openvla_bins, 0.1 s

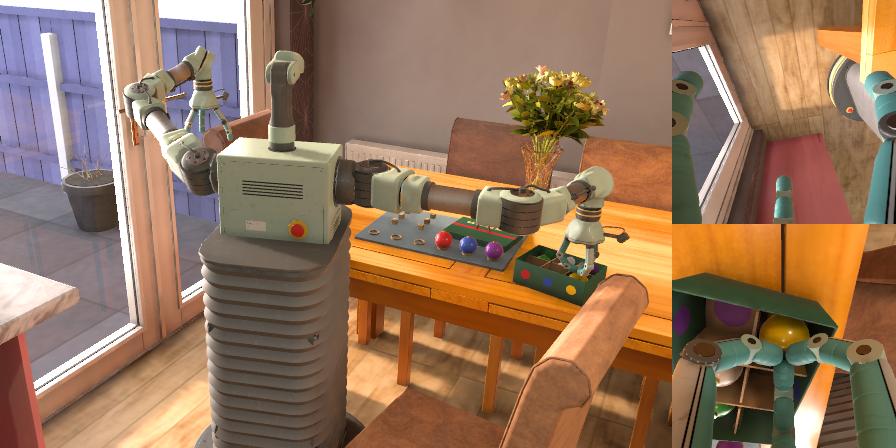R 625 126 1739, -2 94 34, -85 16 -51, 5, tips 0 -10 132, 10 5 132, -9 5 132. L -425 -291 2208, -1 93 38, 98 8 -17, 142, tips 0 82 147, 71 -41 147, -71 -41 147. Base. Camera 1619, 1 -92 -38

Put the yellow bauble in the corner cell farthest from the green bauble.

128 128 128 128 128 128 0 128 126 129 130 129 129 126 129 129 128 128 128 128 128 128 255 128 128 128 128 128 128 128 128 128 128 128 128
